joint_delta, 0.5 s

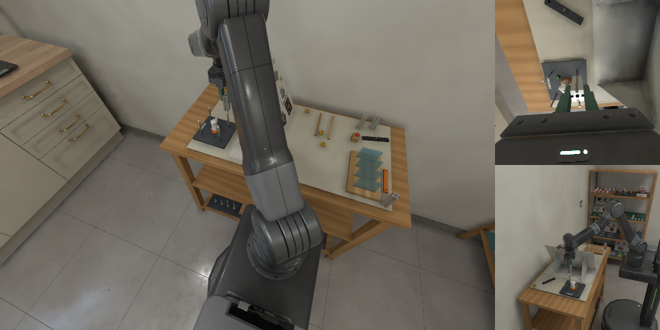R joints -44 46 69 0 65 45, 526 357 188, 0 0 -100, -1 -100 0, 22. Torso joints 498. Base. Camera -101 27 728, 53 20 -82, 35 -94 0

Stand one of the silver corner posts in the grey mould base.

R500508505500488506478 B500500500
